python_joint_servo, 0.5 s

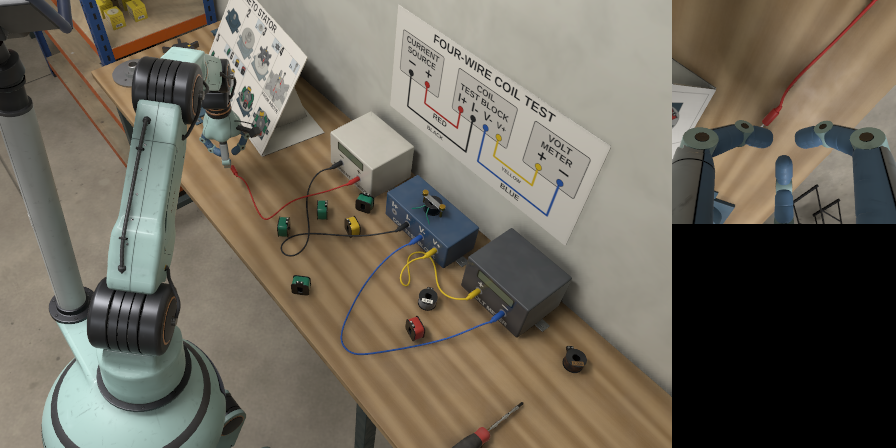R joints -48 42 82 -8 51 -128, 373 436 73, 0 0 -100, -100 -1 0, 25, tips 0 -21 133, 18 10 133, -18 10 133. Torso joints 265. Base. Camera -86 -629 1173, 38 51 -77, 80 -60 0
arm.servo_j([-0.837, 0.728, 1.433, -0.137, 0.882, -2.238])
arm.gripper.move(0.025)
arm.move_thumb(0.000, -0.021, 0.133)
arm.move_index(0.018, 0.010, 0.133)
arm.move_middle(-0.018, 0.010, 0.133)
torso.move(0.265)
base.move(0.000, 0.000, 0.000)

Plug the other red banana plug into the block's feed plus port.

arm.servo_j([-0.803, 0.817, 1.447, -0.148, 0.777, -2.271])
arm.move_index(0.017, 0.011, 0.133)
